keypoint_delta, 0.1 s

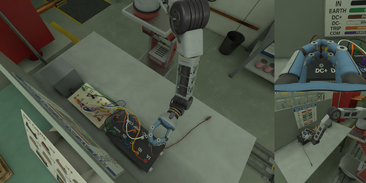R 79 644 81, -63 0 -78, -78 0 63, 0, tips 19 -1 146, 18 8 146, -18 11 145, -18 -7 144. Base. Camera 830, 1 89 45, 100 -1 0

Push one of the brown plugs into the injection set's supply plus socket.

R499506498501500500501500500t500533475i500455463m500459469r500540468
